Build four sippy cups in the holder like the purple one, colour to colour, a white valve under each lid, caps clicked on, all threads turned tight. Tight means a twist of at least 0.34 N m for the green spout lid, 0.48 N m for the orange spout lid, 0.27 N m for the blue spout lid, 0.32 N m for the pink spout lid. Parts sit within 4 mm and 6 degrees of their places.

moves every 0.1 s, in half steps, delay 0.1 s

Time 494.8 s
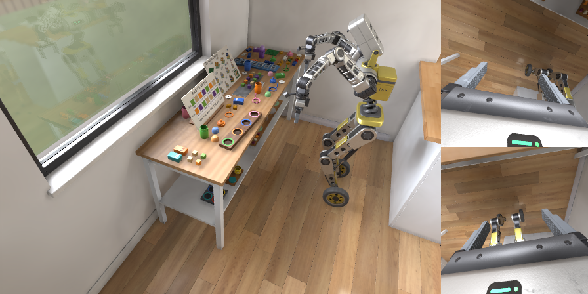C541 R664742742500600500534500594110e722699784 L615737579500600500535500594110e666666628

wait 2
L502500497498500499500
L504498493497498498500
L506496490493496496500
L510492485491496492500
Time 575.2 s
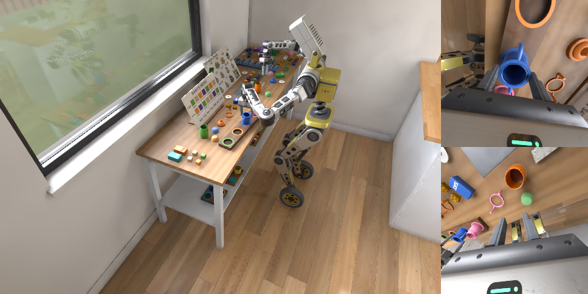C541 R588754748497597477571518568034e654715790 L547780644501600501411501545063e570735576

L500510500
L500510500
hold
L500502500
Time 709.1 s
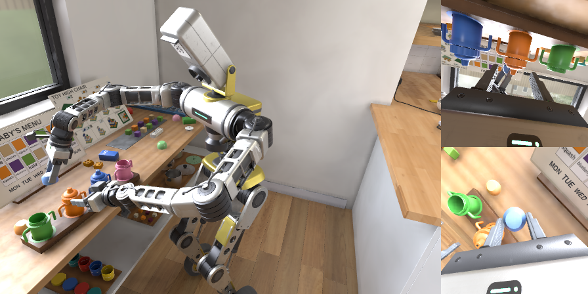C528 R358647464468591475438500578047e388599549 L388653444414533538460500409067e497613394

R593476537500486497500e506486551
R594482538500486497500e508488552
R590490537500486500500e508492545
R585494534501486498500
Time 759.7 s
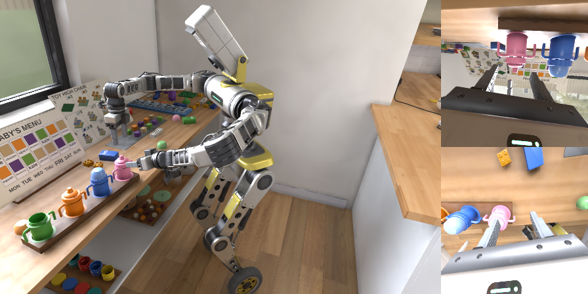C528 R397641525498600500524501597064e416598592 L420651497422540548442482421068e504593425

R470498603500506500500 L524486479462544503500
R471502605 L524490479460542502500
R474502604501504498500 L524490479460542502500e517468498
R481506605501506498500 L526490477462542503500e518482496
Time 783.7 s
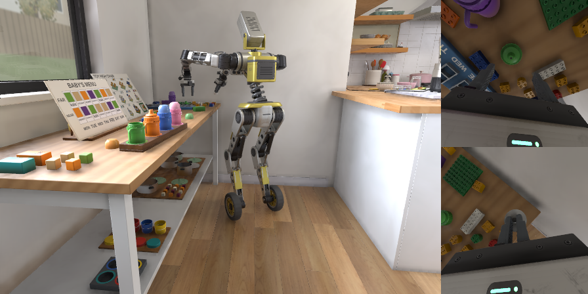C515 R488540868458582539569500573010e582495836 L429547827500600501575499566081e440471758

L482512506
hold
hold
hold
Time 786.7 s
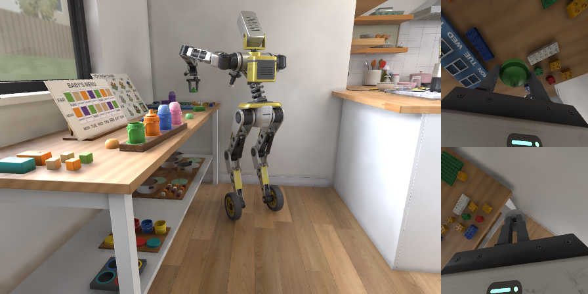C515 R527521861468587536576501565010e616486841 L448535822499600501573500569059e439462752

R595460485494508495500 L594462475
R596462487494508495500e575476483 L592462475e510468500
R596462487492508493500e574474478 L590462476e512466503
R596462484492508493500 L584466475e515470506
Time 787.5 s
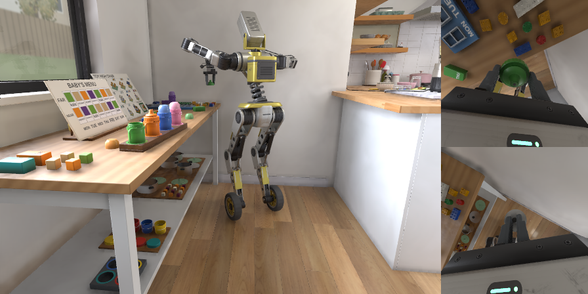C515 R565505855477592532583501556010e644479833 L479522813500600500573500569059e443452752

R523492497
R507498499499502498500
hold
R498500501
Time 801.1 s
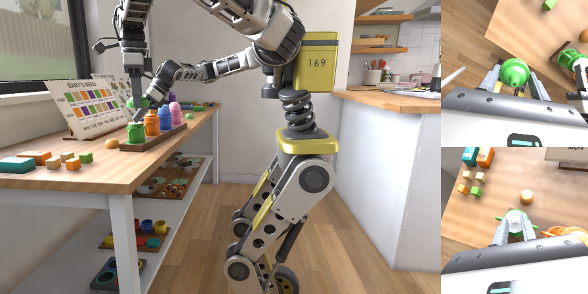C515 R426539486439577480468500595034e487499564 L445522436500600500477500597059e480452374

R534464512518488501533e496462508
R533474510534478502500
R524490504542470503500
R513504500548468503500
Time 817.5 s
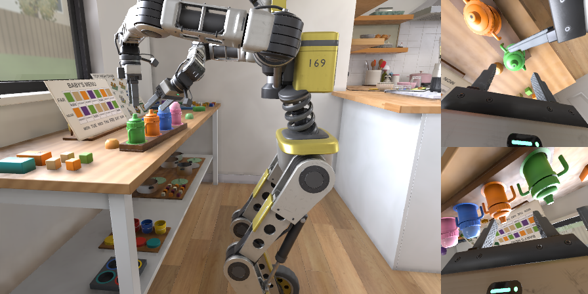C515 R438532506430566527453485413076e481476558 L426527486499600500544500410074e462468424

R502488582471534462500
R503492579472534464500
R502494577471534462500
R502498577471534462500
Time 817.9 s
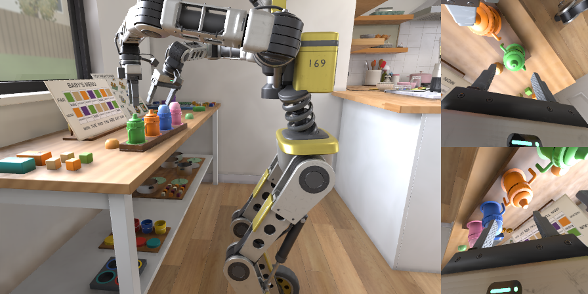C515 R438529524458588523428484432076e492474574 L426527486499600500544500410074e462468424

R503500576470532465500
R503500573470532465500
R503498566474530467500
R502500552480522475500
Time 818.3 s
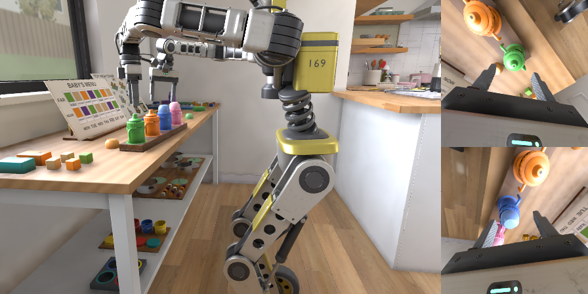C515 R439529542492599506409495458076e500476583 L426527486499600500544500410074e462468424

R501502534487516483500
R501500517493508491500
hold
hold
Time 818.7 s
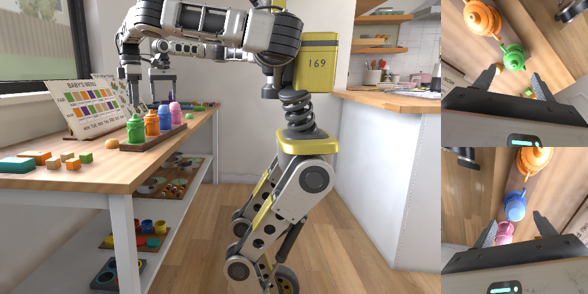C515 R439529547500600499406500465076e501477583 L426527486499600500544500410074e462468424

hold
hold
R497522500e500502500
R496544501503500500500e500508500
R498556501
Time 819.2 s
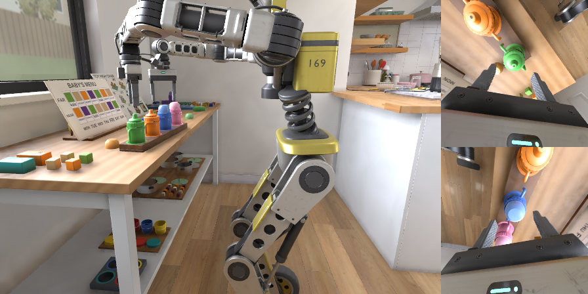C515 R439532546500600500406500465076e501478583 L426527486499600500544500410074e462468424

R500556500
R500546500
R500532500
R500518500
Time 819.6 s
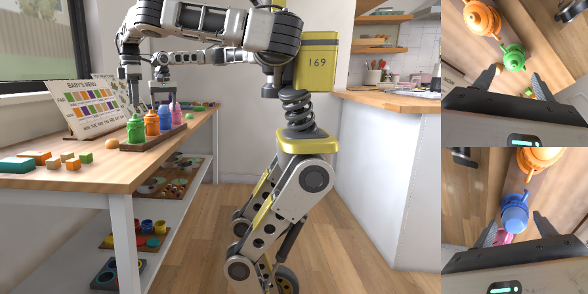C515 R439543547500600501406501465076e500482583 L426527486499600500544500410074e462468424

hold
hold
R500498500500500500475
hold
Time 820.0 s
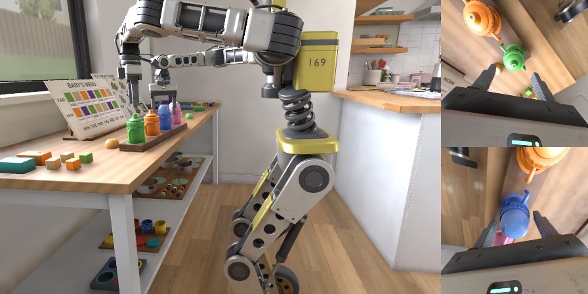C515 R439544547500600501406501465076e500482583 L426527486499600500544500410074e462468424

hold
hold
hold
R500500500500490500500
R500500500500480500500
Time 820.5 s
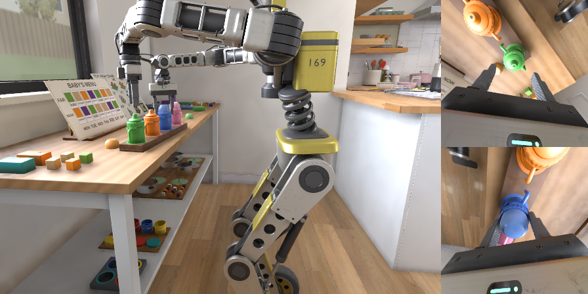C515 R439544547500600501407500464058e500482583 L426527486499600500544500410074e462468424

R500500500500480500500
R500500500500484500500
R498500501500490500500
R498500501501496502518
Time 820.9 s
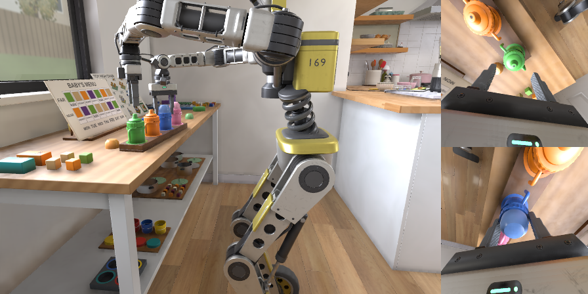C515 R439544547500600501412501452058e500483583 L426527486499600500544500410074e462468424

R500500500
hold
hold
hold
hold
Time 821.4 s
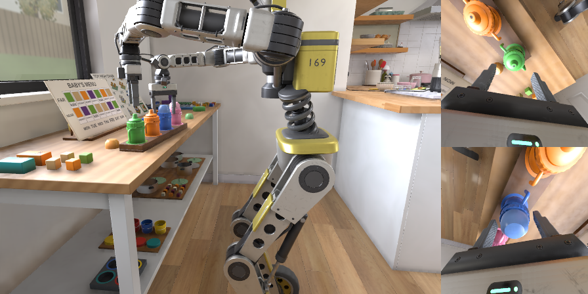C515 R439544547500600501413500451076e500483583 L426527486499600500544500410074e462468424

R500478500
R500452500
R501426502498502501500e505468504
R501414507498508501500e509462505
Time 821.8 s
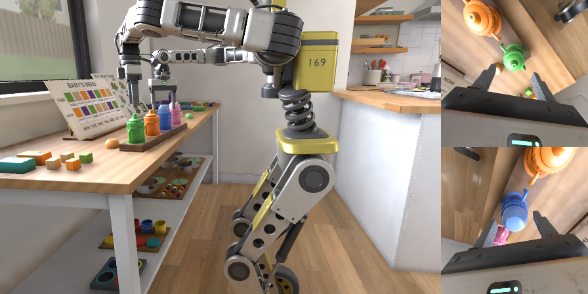C515 R439537547500600501413500451076e501481583 L426527486499600500544500410074e462468424

R505434529495524506500
R510462553490542510496
R513484566490550513500
R513496569490552513500
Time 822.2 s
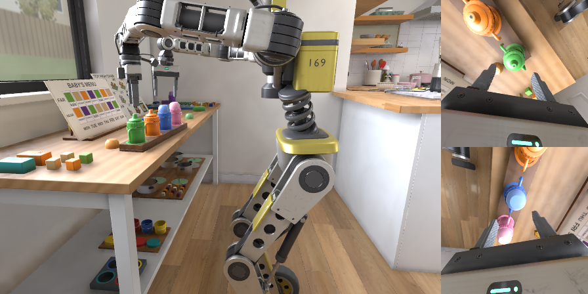C515 R440524555493600497404493472072e507476587 L426527486499600500544500410074e462468424

R513502569490554513500
R513502569490554513500
R513502569490554513500
R511502570491552515500
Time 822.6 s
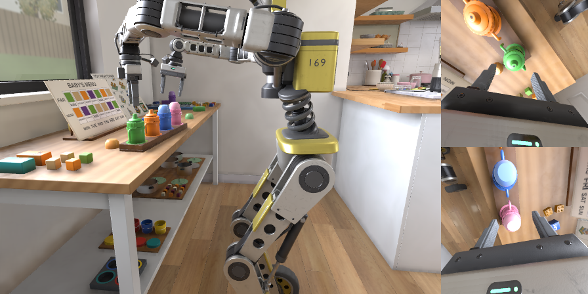C515 R443525570481598494403482514072e520478594 L426527486499600500544500410074e462468424

R512506571491552515500
R513510573490554513500
R513512573490554513500
R513514573491552515500
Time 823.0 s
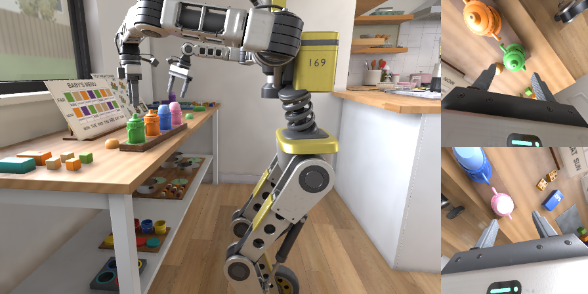C515 R446526586469595497419475553072e533480598 L426527486499600500544500410074e462468424

R512514571489552516500
R512516571489552516500
R512518571490554513500
R515520572490554513500
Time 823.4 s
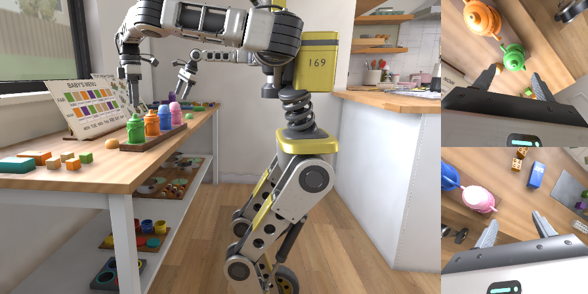C515 R449530602458591505450473582072e543481600 L426527486499600500544500410074e462468424

R514522570490552513500
R514522570491552515500
R514524570491554515500
R517524571490554513500
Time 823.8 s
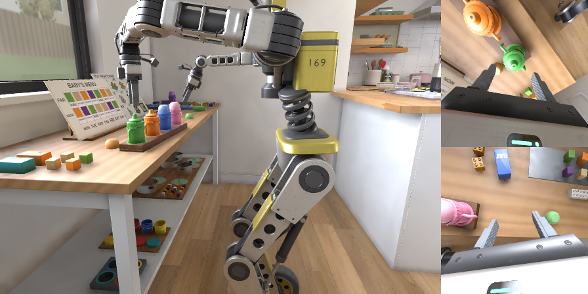C515 R452535620453586518496478597072e549481600 L426527486499600500544500410074e462468424

R517524571490554513500
R517524571491554515500
R518526572491552515500
R518528572488552514500
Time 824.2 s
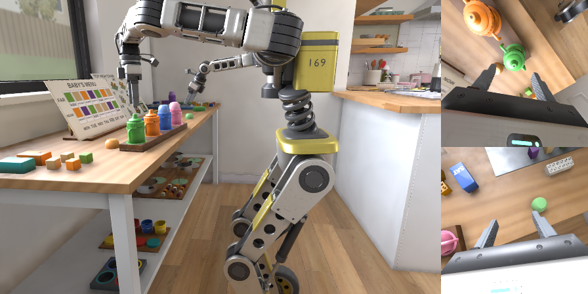C515 R456541636454583530537487592072e550482600 L426527486499600500544500410074e462468424

R517530571490552513500
R516528566491548512500
R513520553493536511500
R510514535496524508500
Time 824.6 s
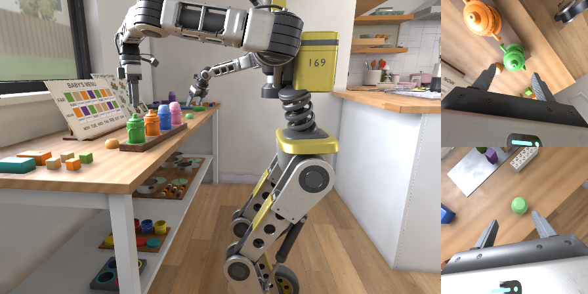C515 R459547650458582540567498574072e546484600 L426527486499600500544500410074e462468424

R506508518500514503500
R501502504500504500500
hold
hold
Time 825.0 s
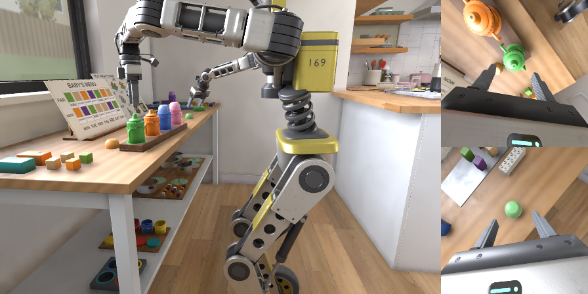C515 R460547652460582542571500570072e545484600 L426527486499600500544500410074e462468424

hold
R489520506
R478542514
R472558522
R471560525497500500500
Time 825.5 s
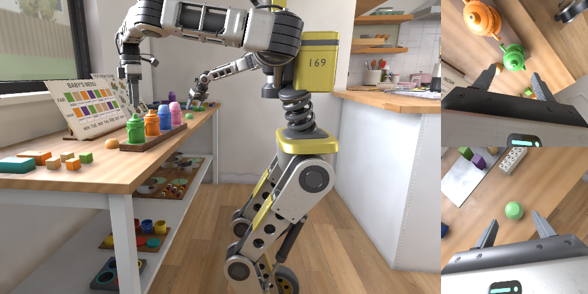C515 R457553654460582541571500570072e538487599 L426527486499600500544500410074e462468424

R476548521
R484532515
R492516509
hold
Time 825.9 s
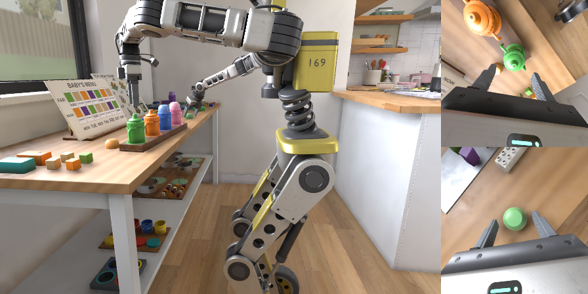C515 R452563659460582540571500570072e528493596 L426527486499600500544500410074e462468424

hold
R500500500500500500472
R500500500
hold
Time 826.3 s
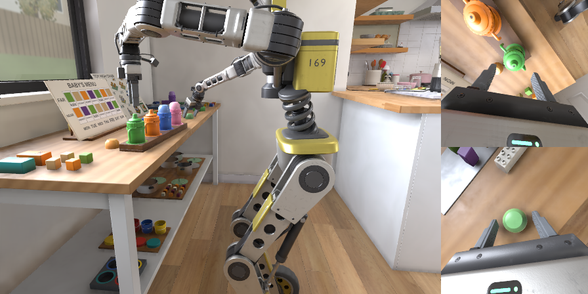C515 R452563659460582540571500570060e528493596 L426527486499600500544500410074e462468424

hold
hold
hold
R500474500 L506496485502488499500
R502446499 L511494469502474499500
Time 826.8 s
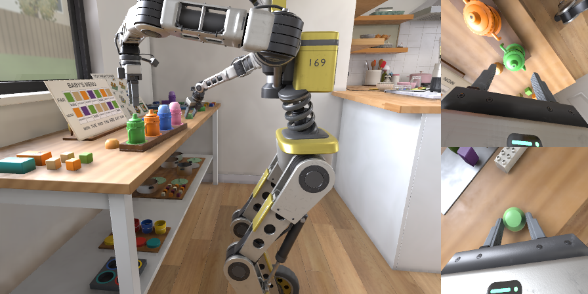C515 R452563659460582540571500570047e528493596 L426527486499600500544500410074e462468424

R510422490 L518490451504462499500
R516412475500498500500 L523488442506452501500
R512422447500492500500 L524488436506446501500e510478419
R502442420500486500500 L524488436504446499500
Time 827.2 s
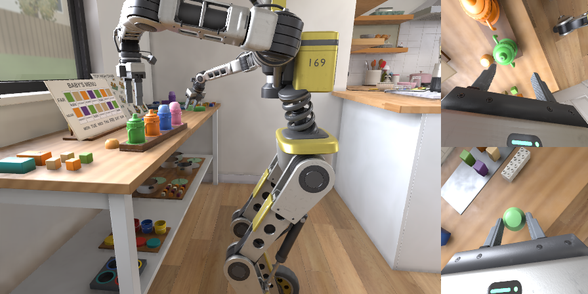C515 R454548656460582540571500571047e537486599 L429525476499600503567503425074e462466410

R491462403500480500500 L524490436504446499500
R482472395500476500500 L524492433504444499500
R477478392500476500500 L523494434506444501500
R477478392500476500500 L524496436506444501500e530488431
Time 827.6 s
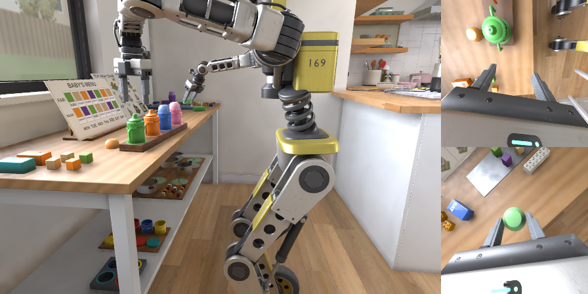C515 R452537633453582534558500581047e548482600 L436523460496600506593505464074e468462389

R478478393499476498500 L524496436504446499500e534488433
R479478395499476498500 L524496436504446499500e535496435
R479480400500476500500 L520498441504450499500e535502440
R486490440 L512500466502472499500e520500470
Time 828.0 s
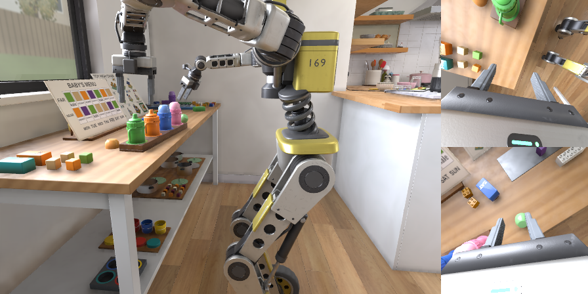C515 R448533612449582526545500589044e548482600 L440522447493599508600507501074e474460378

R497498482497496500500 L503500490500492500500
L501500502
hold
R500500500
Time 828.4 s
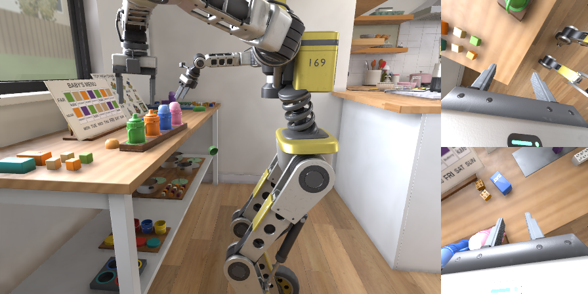C515 R446531605448582522539500592044e547482600 L442522443492599508599507514074e477460373

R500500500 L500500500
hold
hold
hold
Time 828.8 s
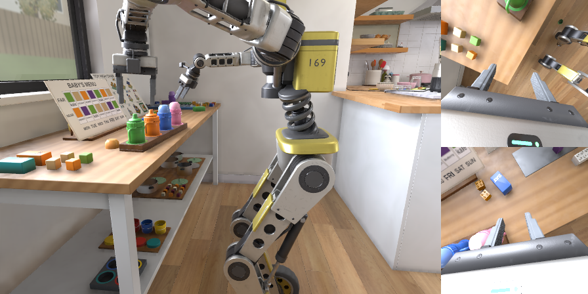C515 R446531605448582522539500592044e547482600 L442522443492599508599507513074e477460373

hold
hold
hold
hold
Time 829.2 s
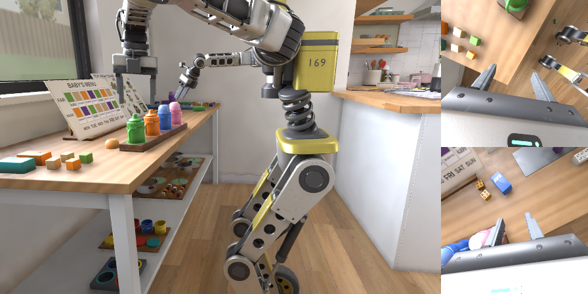C515 R446531605448582522539500592044e547482600 L442522443492599508599506513074e477460373

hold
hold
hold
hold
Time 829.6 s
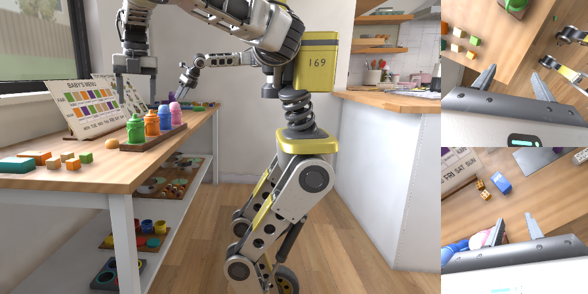C515 R446531605448582522539500592044e547482600 L442522443492599508599506513074e477460373

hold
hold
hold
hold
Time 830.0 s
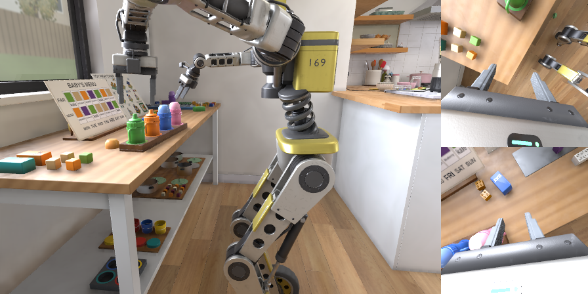C515 R446531605448582522539500592044e547482600 L442522443492599508599506513074e477460373

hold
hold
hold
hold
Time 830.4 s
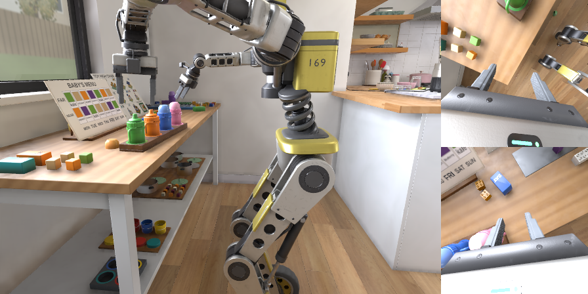C515 R446531605448582522539500592044e547482600 L442522443492599508599506513074e477460373

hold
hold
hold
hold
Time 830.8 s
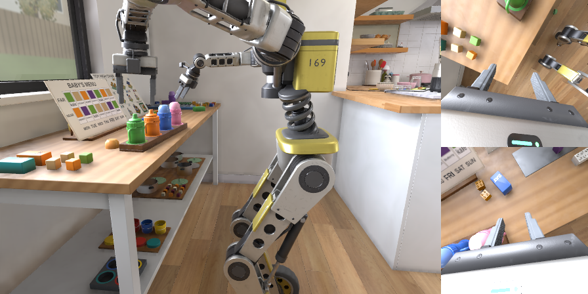C515 R446531605448582522539500592044e547482600 L442522443492599508599506513074e477460373

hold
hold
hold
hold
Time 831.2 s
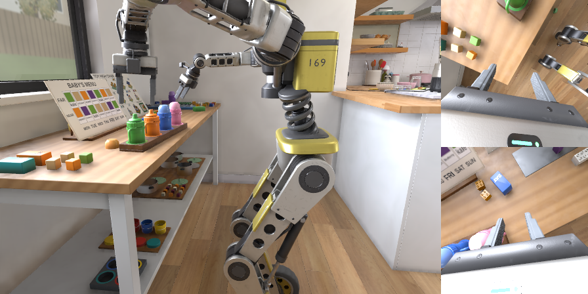C515 R446531605448582522539500592044e547482600 L442522443492599508599506513074e477460373

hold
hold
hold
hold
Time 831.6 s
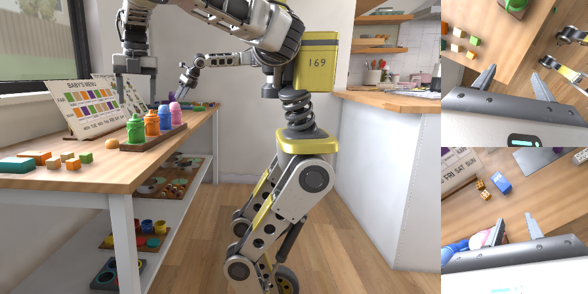C515 R446531605448582522539500592044e547482600 L442522443492599508599506513074e477460373

R522508496502496496526 L508500481
R548516491504490492500 L519500460
R572522485503486488500 L531498438
R586528484503482485500 L537496423
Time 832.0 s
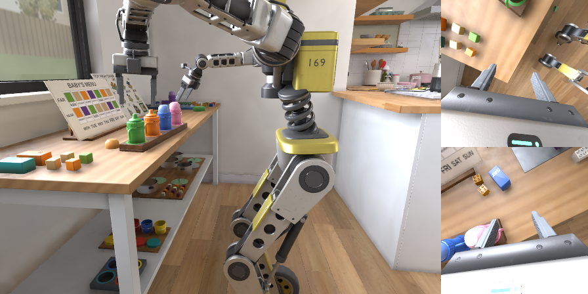C515 R453533603450584521534497594070e554481600 L445522437492599508599507513074e482462366

R594532481505480484500 L541496415
R595536479505480484500 L541498413
R593542479505480484500 L541498413
R590548479505480484500e555484483 L541498413
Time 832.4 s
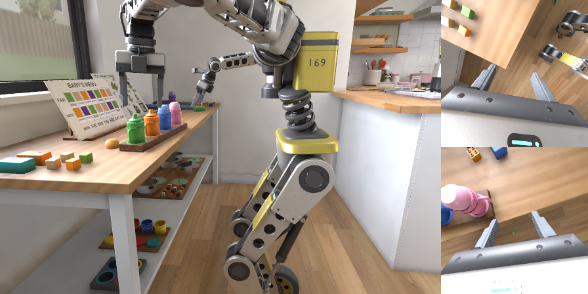C515 R474541599458589517519490598070e569476597 L454521418492599509599507513074e499468351

R586556477505482484500e541488484 L542498414
R577562476503484485500e533486487 L542498414
R569572475503484485500 L540498414
R562578475503486488500 L540498414
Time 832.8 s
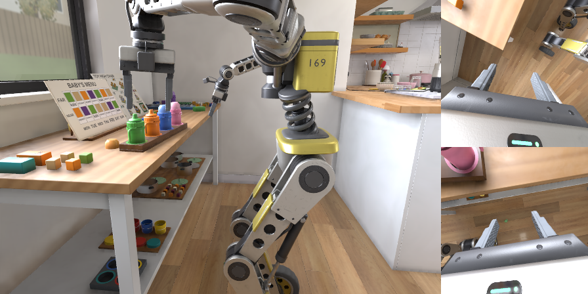C515 R492554594466593515504485599070e576473594 L463521399492599509599507513074e519478342

R553582474504488489500 L539498419
R545586473503488490500 L535498425
R533592474501490492500 L526500442
R526596475502492493500 L518500461e534526502
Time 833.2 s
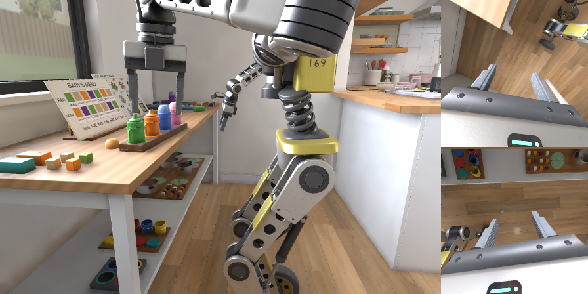C515 R503573588472595515493483598070e570475596 L471520382492599509599507513074e535487341

R519596475502494493500 L510500480
R512596476501494494500
R509598475502494496500
R507596477502496496500
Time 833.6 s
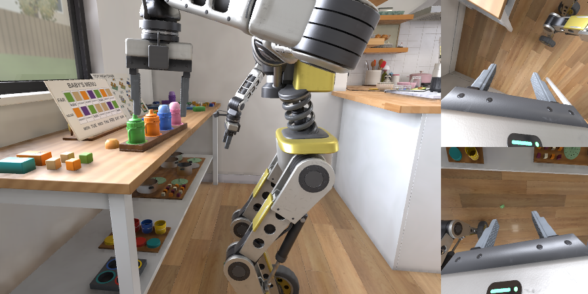C515 R507595583476596514487482598070e553486600 L473520378492599508599506513074e537489341

R507596477502496496500
R509596475502496496500
R509596473501496494500
R508596474499496496500
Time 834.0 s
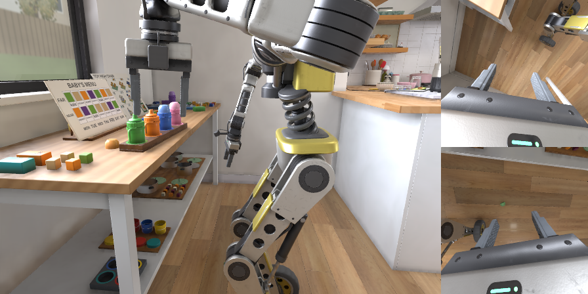C515 R509614578478596515484481597070e541497598 L473520378492599508599506513074e537489341

R507596477500496497500
R507596477502494496500
R507592477502494496500e469578450
R507584477502496496500e475570448
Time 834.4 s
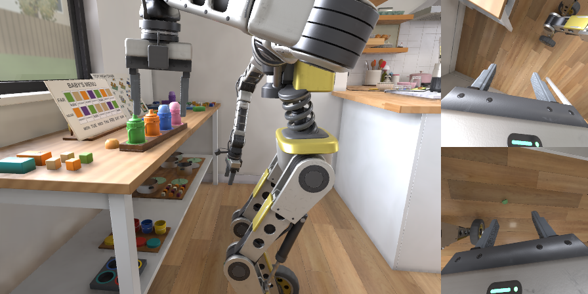C515 R510638572481597515479481596070e530520586 L473520378492599508599506513074e537489341

R505564484e484554457
R504544489500498497500
R502522496
R502506499500500500500
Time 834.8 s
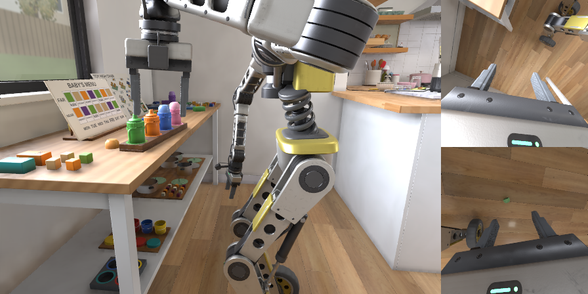C515 R512651568482597515476481595070e528528579 L473520378492599508599506513074e537489341

hold
hold
hold
R498502501 L500504500
R498510501e500510500 L500510500e500508500
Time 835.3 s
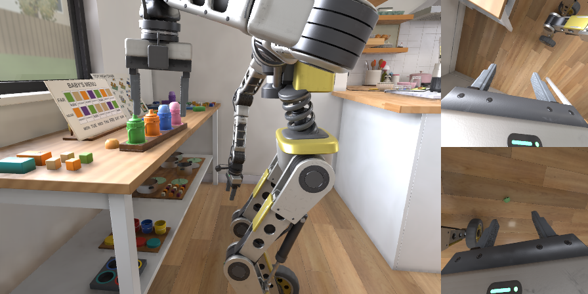C515 R512651568482597515477481595070e528528579 L473520378492599508599506513074e537489341

R500518500e500518500 L500516500e500518500
R502522499e501524502 L500522500e500524500
R500528500e500528503 L500528500e500530500
R500536500e498536501 L500536500e500538500
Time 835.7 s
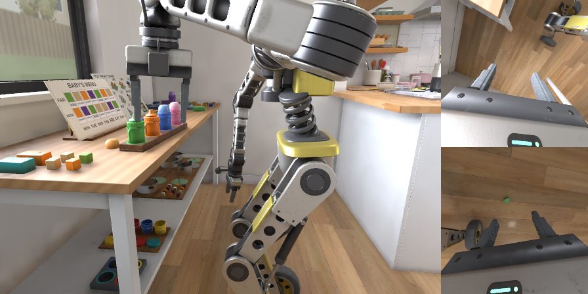C515 R512655568482597515477481595070e528532579 L473524378492599508599506513074e537492341

R500540500e500540500 L500542500e500540500
R500546500e502546496 L500546500e503542500
R500552500e501550492 L500552500e503542500
R499546498e499546496 L500546500e503540500
